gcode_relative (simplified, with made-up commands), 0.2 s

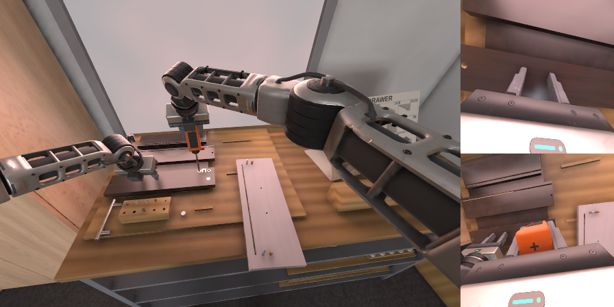R 604 64 213, 37 2 -93, 7 -100 0, 42. L 577 245 54, 36 -1 -93, -3 -100 0, 44. Base. Camera 120 -9 542, 75 -7 -66, -10 -99 0

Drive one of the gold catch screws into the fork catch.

T1 G91 G1 X-0.3 Y-0.9 Z-1.0 A0.0 B0.0 C0.0 S31.8
T2 G91 G1 X0.0 Y0.0 Z0.0 A0.0 B0.0 C0.0 S43.8
